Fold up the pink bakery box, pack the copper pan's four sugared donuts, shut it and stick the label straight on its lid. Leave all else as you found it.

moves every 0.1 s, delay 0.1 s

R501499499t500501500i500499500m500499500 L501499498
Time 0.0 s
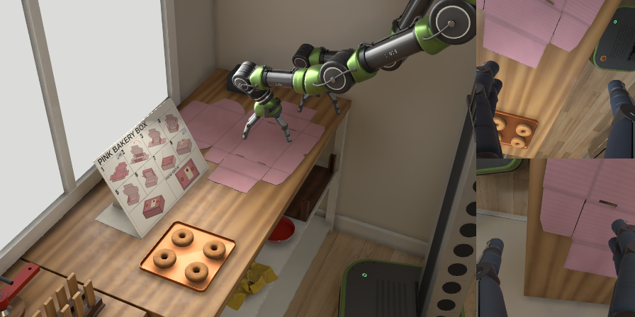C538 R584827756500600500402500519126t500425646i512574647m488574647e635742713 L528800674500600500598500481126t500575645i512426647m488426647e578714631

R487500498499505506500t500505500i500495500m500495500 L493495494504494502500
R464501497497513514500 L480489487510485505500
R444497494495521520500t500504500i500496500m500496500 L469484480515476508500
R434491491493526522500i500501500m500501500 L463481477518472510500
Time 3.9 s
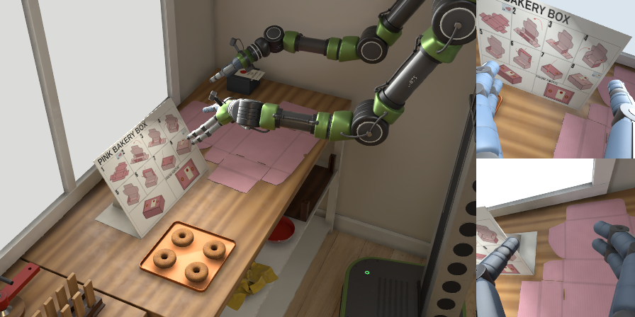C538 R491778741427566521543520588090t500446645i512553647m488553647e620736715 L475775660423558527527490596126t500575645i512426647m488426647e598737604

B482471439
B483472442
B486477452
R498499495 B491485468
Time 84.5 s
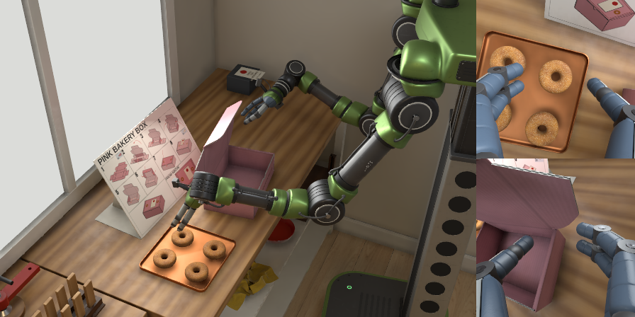C538 R512805711422559479496528596057t500461645i512535647m488535646e625797690 L461823599456589514530500595078t500548646i512453647m488453647e565787574

Rt500483500i500520500m500520500
hold
R501498500499500501500
hold
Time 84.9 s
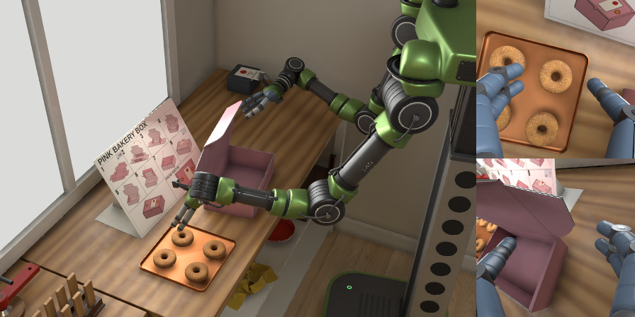C538 R512801714419552472488532594098t500442646i512557647m488557647e622796694 L461823599456589514530500595078t500548646i512453647m488453647e566787574

hold
hold
L498519504500503500500
L495539508500505500500
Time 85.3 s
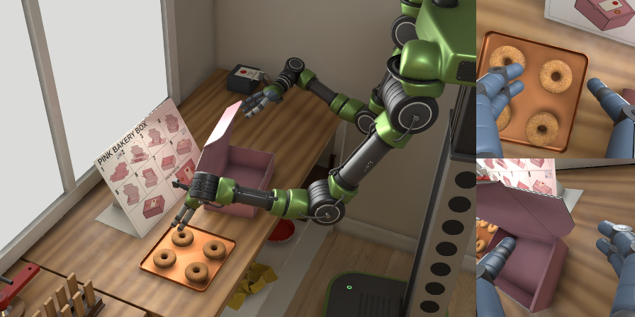C538 R512801714419552472488533594099t500441646i512558647m488558647e622796694 L461823600456589514530500595078t500548646i512453647m488453647e566787574

L496552507
L498551504
L500541501
L501531500
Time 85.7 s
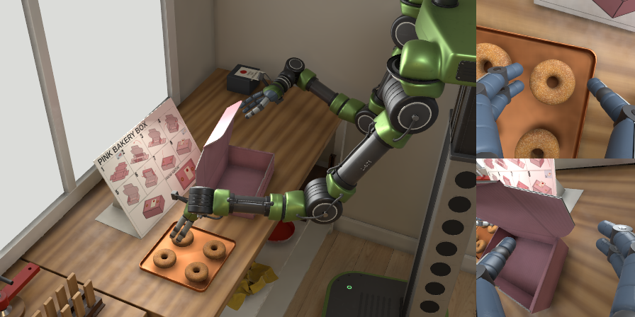C538 R512801714419552472488533594099t500441646i512558647m488558647e622796694 L459839602458589516534500594078t500548646i512453647m488453647e564786575

L502519499
L501510499t500497500i500504500m500504500
L501504500t500489500i500512500m500512500
L501502500
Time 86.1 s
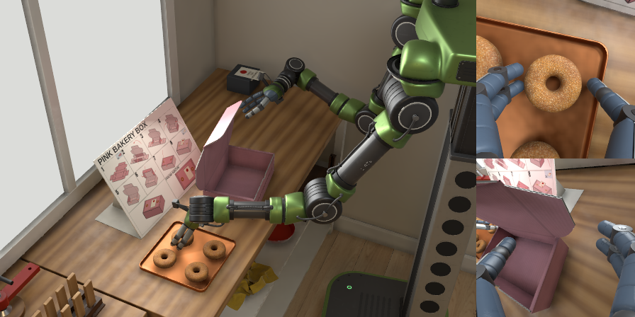C538 R512801714419552472488533594099t500441646i512558647m488558647e622796694 L460845602457589516534500594075t500547646i512455647m488455647e564786575

Lt500489500i500505500m500511500
L501502500t500500499i500499500m500501500
hold
L501501500
L501500500t500497500i500503500m500504500
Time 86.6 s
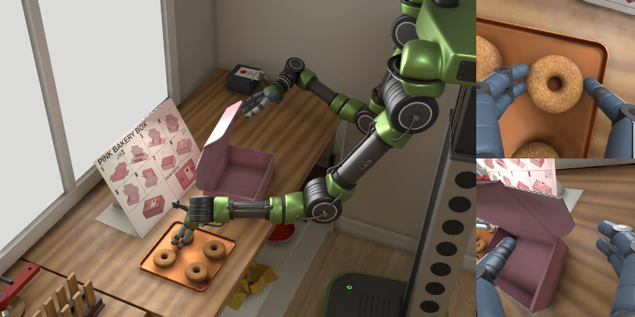C538 R512801714419552472488533594099t500441646i512558647m488558647e622796694 L460845602457589515534501594066t500542645i512460647m488458647e563786575

L501497500
L502484500
L506469502
L521457507
L539453515500499501500
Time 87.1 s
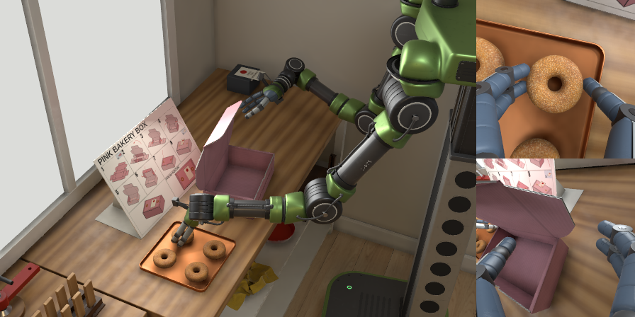C538 R512801714419552472488533594099t500441646i512558647m488558647e622796694 L460842602457589516534500594064t500541645i512462647m488459647e564786575

L553456525500498501500
L559460534500497501500
L560468543
R500500500 L557475550499498500500
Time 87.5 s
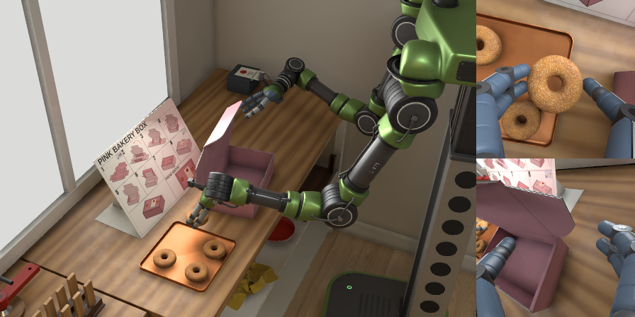C538 R512801714419552472488533594099t500441646i512558647m488558647e622796694 L474827608456589514533501595063t500541646i512462647m488460647e578793577

L552482557
L547486562500499500500
L541492567
L535497571501499500500
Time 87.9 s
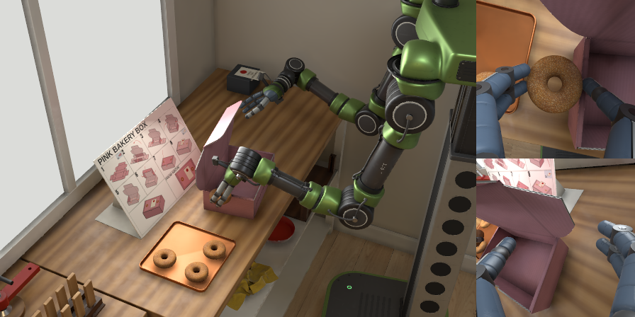C538 R512801714419552472488533594099t500441646i512558647m488558647e622796694 L491820626455589512531502595063t500541646i512462647m488460647e590796580

L528502574
L522506576501499500500
L517511577501499499500
L513514575
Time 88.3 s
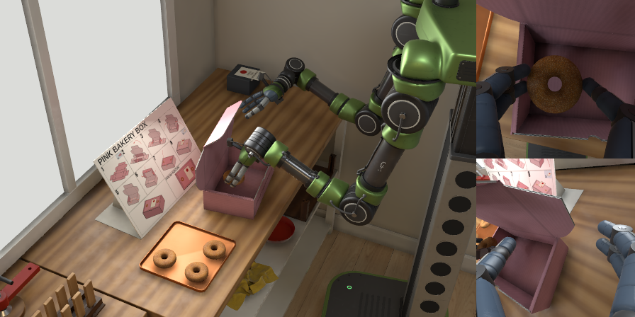C538 R512801714419552472488533594099t500441646i512558647m488558647e622796694 L501820650455589512529502596063t500541646i512462647m488460647e593796585

L510513565502499499500
L508510551
L506506531
hold
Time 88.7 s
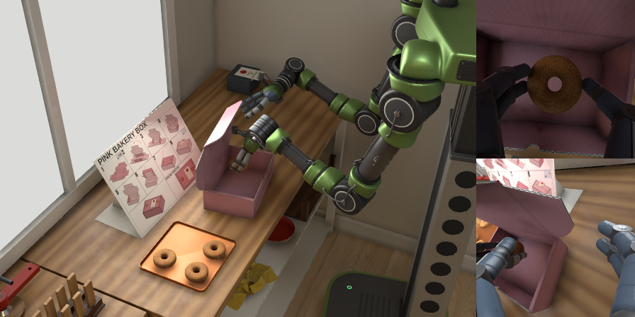C538 R512802714419552472488533594099t500441646i512558647m488558647e622796694 L505825672456589512528501596063t500541646i512462647m488460647e589794593

hold
hold
L500499499
hold
hold
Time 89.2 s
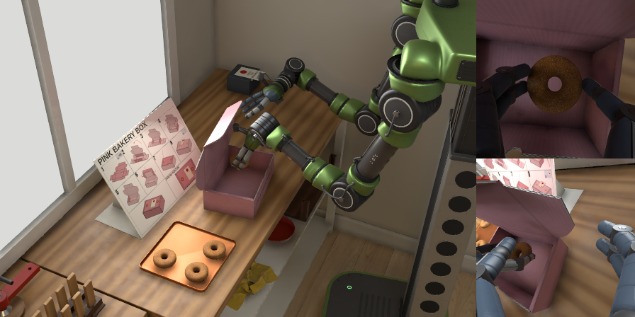C538 R512802714419552472488533594099t500441646i512558647m488558647e622796694 L506826676456589513528500596062t500541646i512462647m488460647e588793595

hold
L500499498
L500498498t500497500i500502500m500503500
hold
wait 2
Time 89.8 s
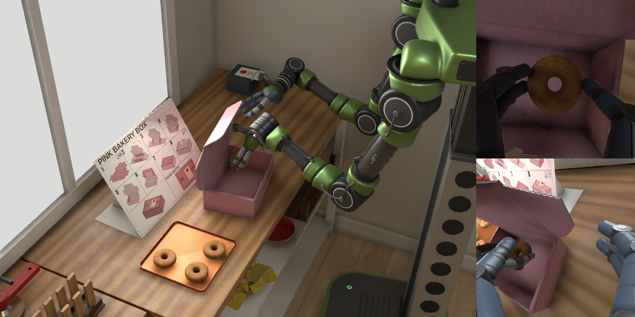C538 R512802714419552472488533594099t500441646i512558647m488558647e622796694 L505826676456589513528500596062t500540646i512463647m488461647e588793595

L496512500
L492524502m500503500
L489534503
L489535503
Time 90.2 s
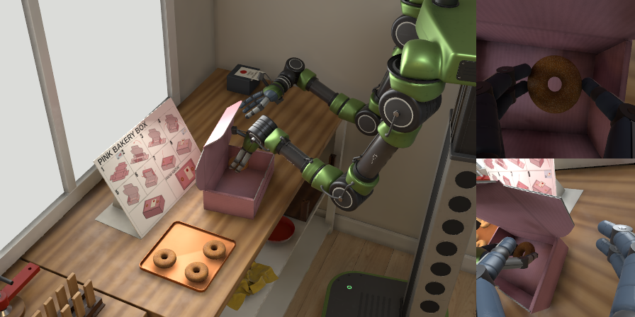C538 R512801714419552472488533594099t500441646i512558647m488558647e622796694 L504830676456589513528500596061t500540646i512463647m488461647e587793595

L491534502
L494531501
L496525500
L497519500
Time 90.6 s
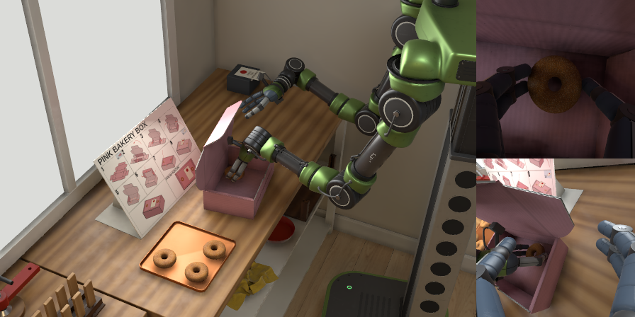C538 R512802714419552472488533594099t500441646i512558647m488558647e622796694 L501841677456589513528500596061t500540646i512463647m488461647e586792596

L498511499
L500506499
Lt500499500i500501500m500501500
L501497499t500501500i500499500m500499500
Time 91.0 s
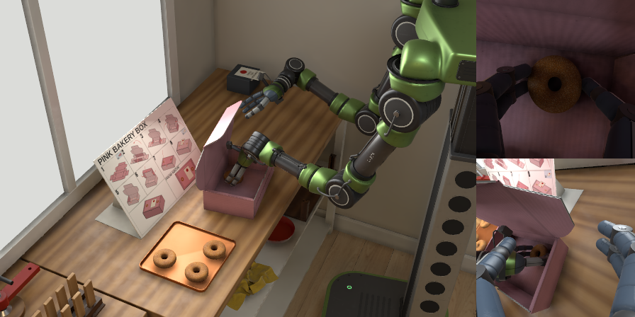C538 R512802714419552472488533594099t500441646i512558647m488558647e622796694 L500845677456589513528500596061t500540646i512463647m488461647e585792596

L503485498t500503500i500497500m500497500
L506469497t500501500i500499500m500499500
L515451493t500502500i500498500m500498500
L523440484t500504500i500494500m500496500
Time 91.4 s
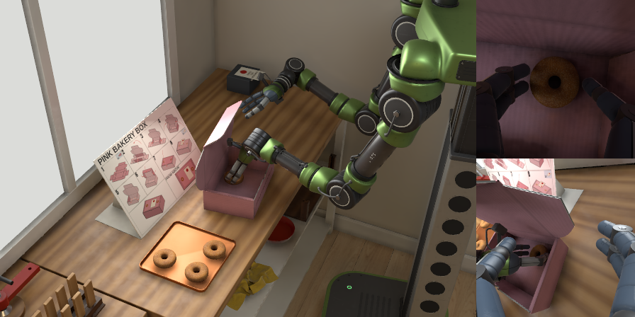C538 R512802714419552472488533594099t500441646i512558647m488558647e622796694 L501840677456589513528500596064t500542646i512461647m488459647e586792596

L521442465500499500500t500506500i500491500m500494500
L512451446500498500500
L498468430500497500500
L487482421500497500500
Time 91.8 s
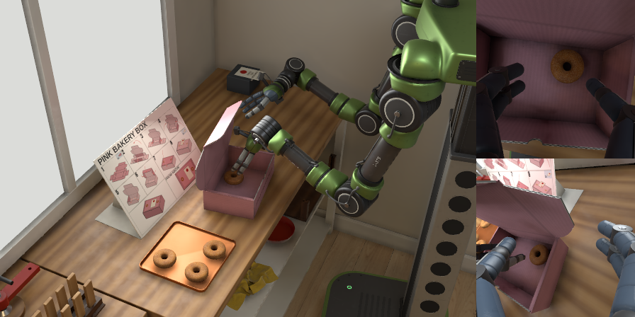C538 R512801714419551472488533594099t500441646i512558647m488558647e622796694 L506822666456589513527499596076t500547646i512454647m488454647e591795591

L478492418500497500500
L473498417500497501500
L468501419500497501500
L464504421500497501500
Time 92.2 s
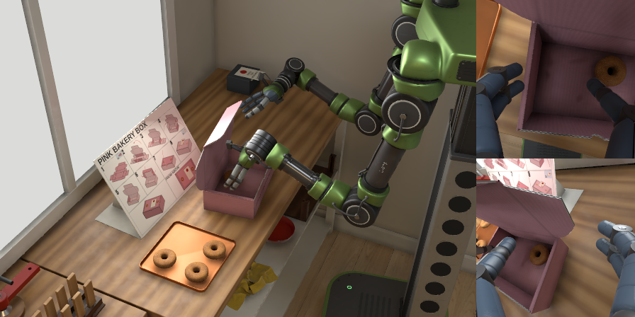C538 R512802714419552472488533594099t500441646i512558647m488558647e622796694 L499819640455589512524499597077t500548646i512453647m488454647e594797582

L459507425
L454510428
L450514431499499500500
L447516434
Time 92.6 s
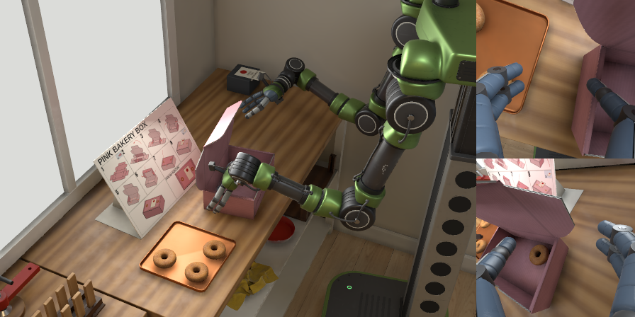C538 R512801714419552472488533594099t500441646i512558647m488558647e622796694 L485822615454588512522499597077t500548646i512453647m488454647e590796578

L444517437498499500500
L442518440
L441519441499499499500
L442518444
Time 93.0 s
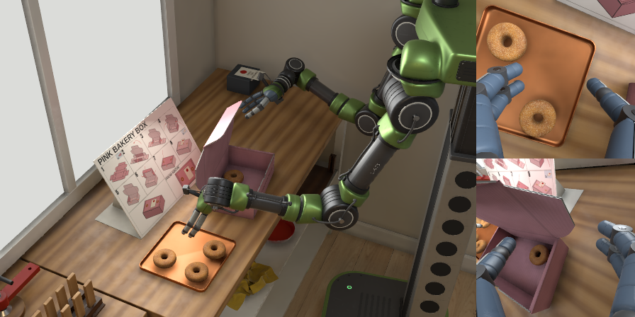C538 R512801714419552472488533594099t500441646i512558647m488558647e622796694 L466828595455589510522500598077t500548646i512453647m488454647e575792574

L449515451
L460511462
L476506477
L489502489
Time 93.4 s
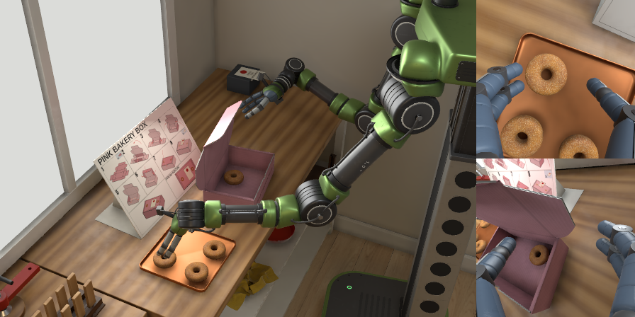C538 R512802714419552472488533594099t500441646i512558647m488558647e622796694 L449833580456589510521499598077t500548646i512453647m488454647e558782568

hold
hold
hold
hold
hold
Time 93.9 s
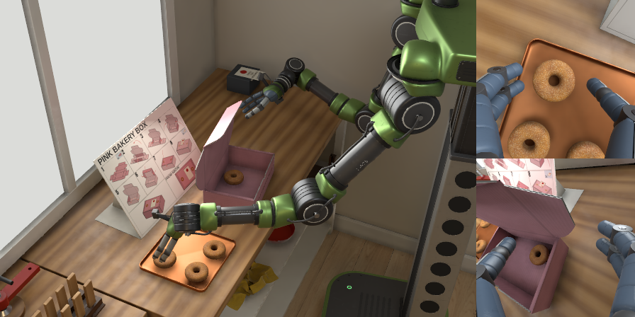C538 R512801714419552472488533594099t500441646i512558647m488558647e622796694 L447834578455589510521500598077t500548646i512453647m488454647e554779567

hold
L502499501
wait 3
L501514501
L501527501
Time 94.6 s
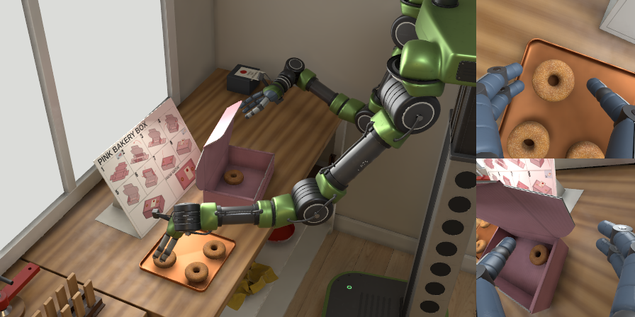C538 R512801714419552472488533594099t500441646i512558647m488558647e622796694 L448834579455589510521500598077t500548646i512453647m488454647e555780567

L501532502
L501527501
L501517501
L501509500t500496500i500503500m500504500
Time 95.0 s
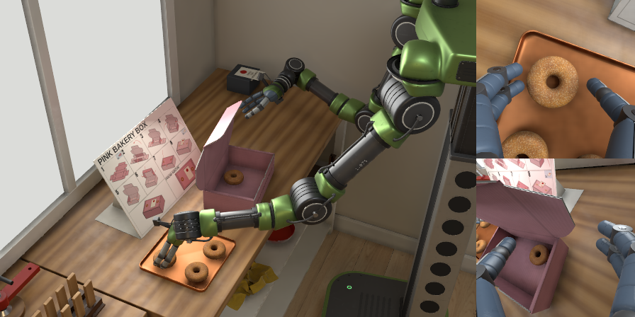C538 R512801714419552472488533594099t500441646i512558647m488558647e622796694 L448843579456589510521500598077t500548646i512453647m488454647e554779567

L501504500t500488500i500511500m500511500
Lm500511500
L501501500t500494500i500511500m500510500
Lt500499499i500499499m500501499
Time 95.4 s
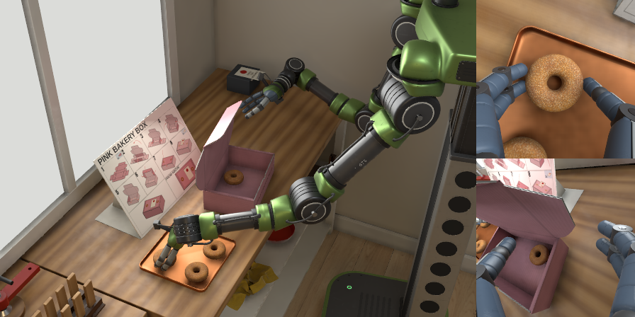C538 R512801714419552472488533594099t500441646i512558647m488558647e622796694 L447845579455589510521500598064t500540646i512460647m488459647e553778567

hold
Li500497499
L502499500t500496500i500502500m500503500
L502496501t500497500
L504481502
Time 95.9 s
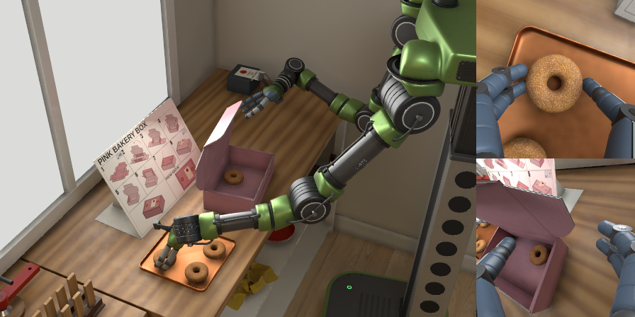C538 R512802714419552472488533594099t500441646i512558647m488558647e622796694 L447845579455589510521500598064t500540645i512459646m488459646e553778567

L508465507m500504500
L524455521
L540454537
L554460550500501499500
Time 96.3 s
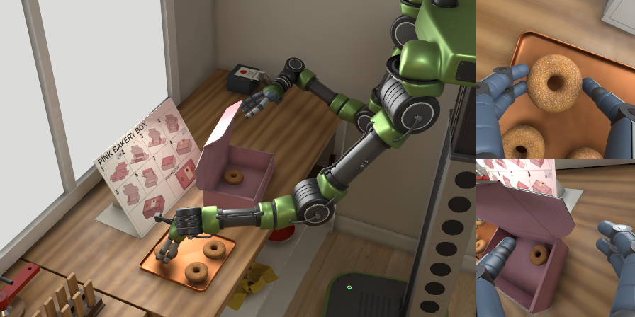C538 R512801714419552472488533594099t500441646i512558647m488558647e622796694 L450837581455589510521500598062t500540645i512460647m488460646e557782568

L560465556
L562470560500502499500
L562475562500503500500
L560480565500503500500
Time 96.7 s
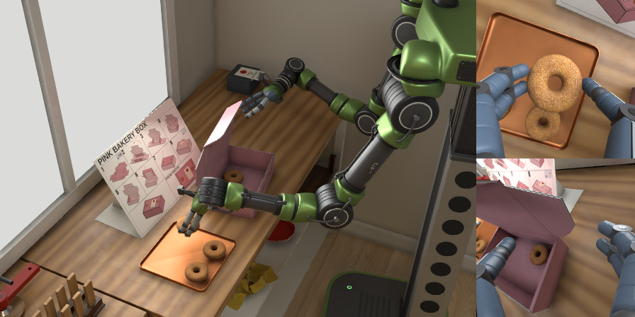C538 R512801714419552472488533594099t500441646i512558647m488558647e622796694 L468825598456589510522500598062t500540645i512461647m488460646e574791574

L558484568499503500500
L553490572500503501500
L547496576500503501500
L537506580
